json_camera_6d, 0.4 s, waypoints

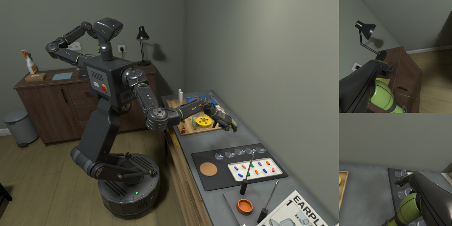R 315 86 1120, 17 69 70, 94 10 -33, 96, tips 15 -12 123, 24 101 126, 6 106 125, -10 40 66, -21 39 60. L -536 -525 1616, 3 84 55, -64 44 -63, 96, tips 15 12 123, 21 -106 124, 4 -106 125, -13 -107 122, -28 -104 102. Base. Camera 815, -3 -84 -55
{"right": {"position": [0.315, 0.086, 1.120], "rotation": [0.300, -0.715, 0.631, 0.939, 0.104, -0.328], "gripper": 0.096, "thumb": [0.015, -0.012, 0.123], "index": [0.024, 0.101, 0.126], "middle": [0.006, 0.106, 0.125], "ring": [-0.010, 0.040, 0.066], "little": [-0.021, 0.039, 0.060]}, "left": {"position": [-0.536, -0.525, 1.616], "rotation": [0.769, 0.332, -0.546, -0.639, 0.435, -0.634], "gripper": 0.096, "thumb": [0.015, 0.012, 0.123], "index": [0.021, -0.106, 0.124], "middle": [0.004, -0.106, 0.125], "ring": [-0.013, -0.107, 0.122], "little": [-0.028, -0.104, 0.102]}, "base": [0.000, 0.000, 0.000]}

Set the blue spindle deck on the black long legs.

{"right": {"position": [0.327, 0.008, 1.241], "rotation": [0.154, -0.681, 0.716, 0.981, 0.017, -0.195], "gripper": 0.096, "thumb": [0.015, -0.012, 0.123], "index": [0.024, 0.105, 0.124], "middle": [0.006, 0.107, 0.125], "ring": [-0.010, 0.040, 0.065], "little": [-0.021, 0.039, 0.059]}, "left": {"position": [-0.536, -0.525, 1.616], "rotation": [0.769, 0.333, -0.546, -0.639, 0.435, -0.634], "gripper": 0.096, "thumb": [0.015, 0.012, 0.123], "index": [0.021, -0.106, 0.124], "middle": [0.004, -0.106, 0.125], "ring": [-0.013, -0.107, 0.122], "little": [-0.028, -0.104, 0.102]}, "base": [0.000, 0.000, 0.000]}
